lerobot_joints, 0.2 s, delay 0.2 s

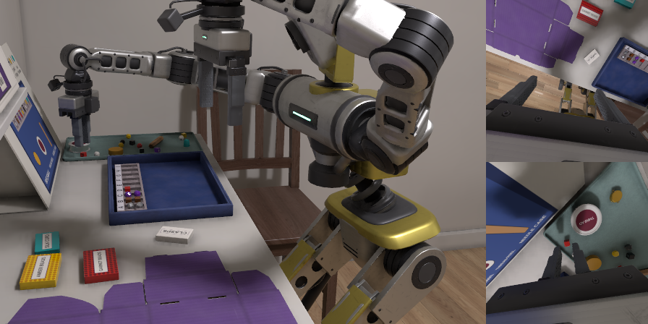R joints 101 56 -92 69 -87 99 -126, 511 -410 49, 0 0 -100, -65 -76 0, 22. L joints 145 41 -109 91 -49 108 -130, 378 205 263, 0 0 -100, 0 -100 0, 110. Torso joints 226. Base. Camera 674 960 456, -39 -86 -33, -92 40 2
{"right_j1.pos": 100.6, "right_j2.pos": 55.8, "right_j3.pos": -91.8, "right_j4.pos": 69.2, "right_j5.pos": -86.8, "right_j6.pos": 98.8, "right_j7.pos": -126.3, "right_grip.pos": 20, "left_j1.pos": 144.5, "left_j2.pos": 40.7, "left_j3.pos": -108.5, "left_j4.pos": 90.8, "left_j5.pos": -49.2, "left_j6.pos": 108.1, "left_j7.pos": -130.0, "left_grip.pos": 100, "t1.pos": 226.3, "forward.pos": 0.0, "left.pos": 0.0, "turn_left.pos": 0.0}

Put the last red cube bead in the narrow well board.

{"right_j1.pos": 98.5, "right_j2.pos": 56.5, "right_j3.pos": -92.1, "right_j4.pos": 70.3, "right_j5.pos": -87.2, "right_j6.pos": 96.4, "right_j7.pos": -125.9, "right_grip.pos": 20, "left_j1.pos": 144.5, "left_j2.pos": 40.8, "left_j3.pos": -108.5, "left_j4.pos": 90.9, "left_j5.pos": -49.2, "left_j6.pos": 108.1, "left_j7.pos": -130.0, "left_grip.pos": 100, "t1.pos": 226.3, "forward.pos": -0.1, "left.pos": 0.0, "turn_left.pos": 0.0}
